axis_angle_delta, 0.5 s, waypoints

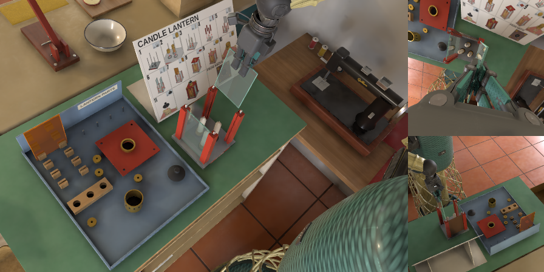R 572 -269 353, 7 2 -100, -15 -99 -3, 3. Base. Camera 356 394 1056, 19 -50 -85, -79 -59 17

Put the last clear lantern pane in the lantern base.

position: -0.2 0.1 -1.1; rotation: -0.40 0.92 0.01 1.1; gripper: 0.0
base: 0.0 0.0 0.0
